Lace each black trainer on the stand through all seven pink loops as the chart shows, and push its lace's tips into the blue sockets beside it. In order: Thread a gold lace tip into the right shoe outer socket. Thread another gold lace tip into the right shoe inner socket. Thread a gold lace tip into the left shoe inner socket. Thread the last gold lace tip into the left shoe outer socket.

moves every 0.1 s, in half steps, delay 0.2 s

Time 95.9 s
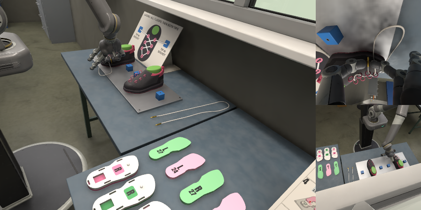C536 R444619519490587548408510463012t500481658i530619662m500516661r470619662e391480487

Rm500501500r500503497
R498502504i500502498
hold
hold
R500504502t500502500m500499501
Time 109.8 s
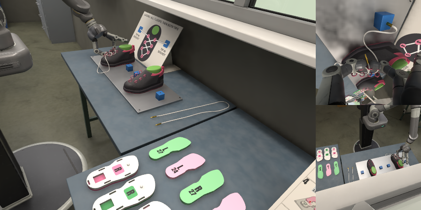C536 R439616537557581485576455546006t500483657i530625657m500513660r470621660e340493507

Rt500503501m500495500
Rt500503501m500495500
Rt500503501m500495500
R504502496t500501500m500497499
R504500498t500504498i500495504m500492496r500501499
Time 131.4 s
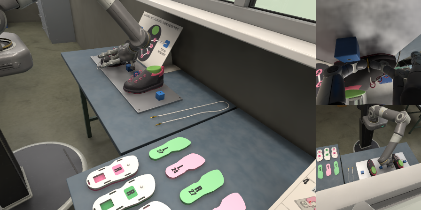C536 R456623523454572552416483449010t500482658i530620661m500515659r470620661e411512498

R496494506500490502500i500502498
R496498504500496500500
R496500504502498500500
hold
hold
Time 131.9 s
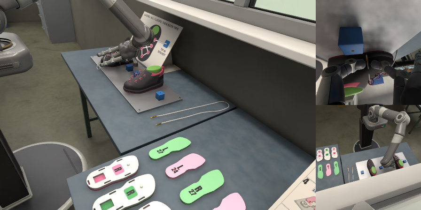C536 R455622525448572546422482440012t500481658i530624657m500516660r470625657e412512497

R498500502t500505500m500496501
R498500504
Rt500505500m500495501
Rt500504500m500499500
R498502506t500504500m500500499
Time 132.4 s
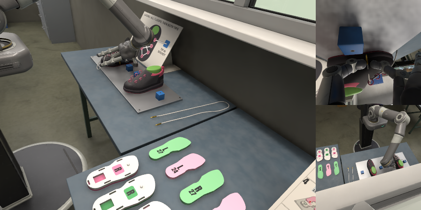C536 R455622525448572546422482440007t500484658i530624657m500515660r470625657e412512497

Rt500504500m500502500
R496502502t500504500
R496500500t500500499m500498499
R498498498t500502498i500496504m500492497r500497502
R502496496496500498500t500505496i500493506m500488494r500493506
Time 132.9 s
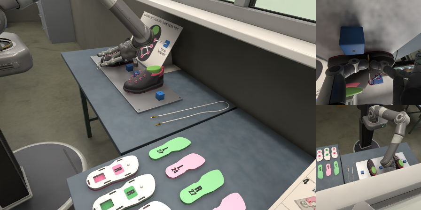C536 R455622525448572547422482440001t500489658i530624657m500514660r470625657e413512497

R505492490487500491500t500506496i500493506m500488494r500492506
R507488487479498481500t500505497i500492506m500492496r500492506
R505484488466498470500t500504497i500492506m500494497r500492506e417480548
R503484486455498463500t500503498i500492506m500495498r500492505e388486562
R499482490451498459500t500504497i500492505m500494497r500492505e374498563
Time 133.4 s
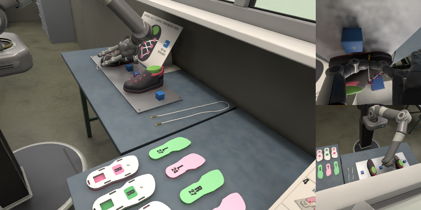C536 R456620522455582537421483442000t500489658i530616664m500511659r470615665e402509503

R501482490451498457500t500505497i500492505m500492496r500492505e370516561
R501484490451496457500t500506496i500492505m500491495r500492505
R501486490451496459500t500507495i500492505m500489494r500492505
R502490494462498469500i500493504r500492504
R502494496474500480500t500508495i500496502m500488494
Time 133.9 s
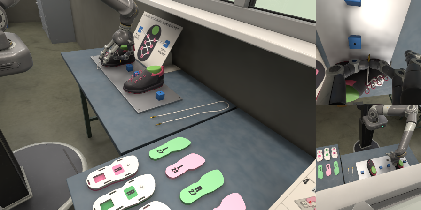C536 R458616518491599495416490446000t500489657i530604672m500511659r470603672e368514518

R502498496487500489500t500507496i500498501m500490495r500496502
Rt500504497i500498501m500494497r500496502
Rt500503498i500498501m500496498r500497501
hold
R500500500
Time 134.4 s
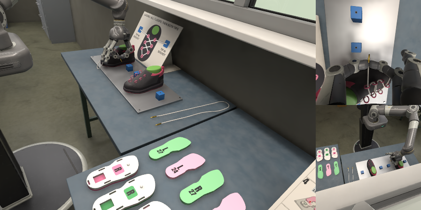C536 R458614517505598479415493447000t500489658i530598675m500511659r470595676e361519521

R505496492498500498500m500495498
R511492481494500496500
R520486465490500495500
R529480452485498491500
R534476443481498489500
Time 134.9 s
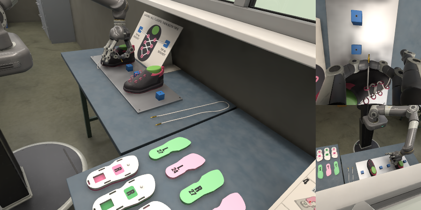C536 R460613514506597476415492447000t500489658i530597676m500511660r470594677e361520521

R534474439479500487500
R536474439481500487500
R536474439481498487500t500504498m500494497r500501500
R538474437479500487500m500495497
R536474439479500487500m500494497
